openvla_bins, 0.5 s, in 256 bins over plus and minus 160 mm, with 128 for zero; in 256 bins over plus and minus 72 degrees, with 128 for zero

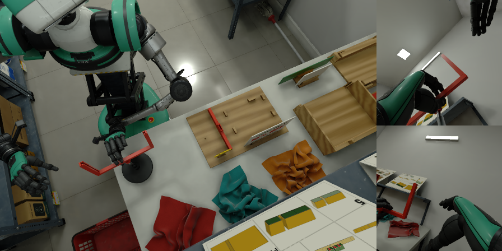R -468 171 732, 78 50 38, 31 22 -93, 96, tips 15 -12 123, 21 106 124, 4 106 125, -13 107 122, -28 104 102. L -252 132 793, 46 81 -36, 11 35 93, 7, tips 16 -34 125, 24 -58 125, 5 -55 124, -10 -43 56, -22 -41 51. Base. Camera 1791, 0 -33 -94

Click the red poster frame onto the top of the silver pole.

128 128 128 128 128 128 255 128 128 128 128 128 128 128 128 128 128 128 128 128 128 128 128 133 140 128 128 128 0 128 128 128 128 128 128 128 128 128 128 128 128 128 128 128 128 128 128
